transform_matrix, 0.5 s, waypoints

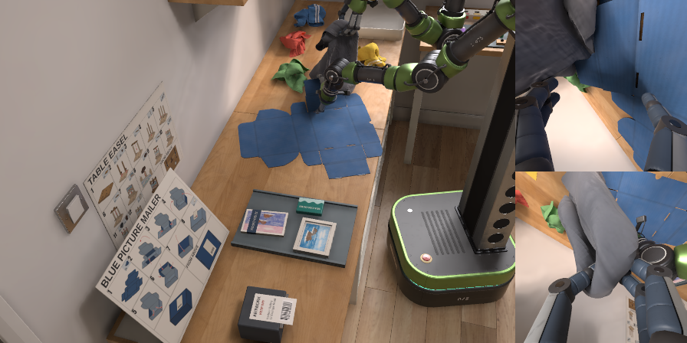R 467 -259 364, 40 -9 -91, -33 91 -23, 3, tips 0 -2 143, 12 22 145, -12 15 148. L 547 -261 90, 15 -80 -59, 19 61 -77, 120, tips 0 69 145, 12 -68 146, -12 -68 146. Base. Camera 736 1313 1221, 4 -72 -70, -99 3 -10
right matrix: -0.855 -0.332 0.397 0.467 -0.395 0.915 -0.086 -0.259 -0.335 -0.230 -0.914 0.364; gripper: 0.003; thumb: 0.000 -0.002 0.143; index: 0.012 0.022 0.145; middle: -0.012 0.015 0.148
left matrix: -0.970 0.188 0.151 0.547 -0.007 0.606 -0.796 -0.261 -0.241 -0.773 -0.587 0.090; gripper: 0.120; thumb: 0.000 0.069 0.145; index: 0.012 -0.068 0.146; middle: -0.012 -0.068 0.146
base: 0.000 0.000 0.000

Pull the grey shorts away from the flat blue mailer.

right matrix: -0.855 -0.333 0.397 0.466 -0.396 0.914 -0.085 -0.258 -0.335 -0.230 -0.914 0.365; gripper: 0.000; thumb: 0.000 0.011 0.135; index: 0.012 0.016 0.143; middle: -0.012 -0.006 0.140
left matrix: -0.970 0.190 0.152 0.546 -0.007 0.605 -0.796 -0.263 -0.243 -0.774 -0.585 0.055
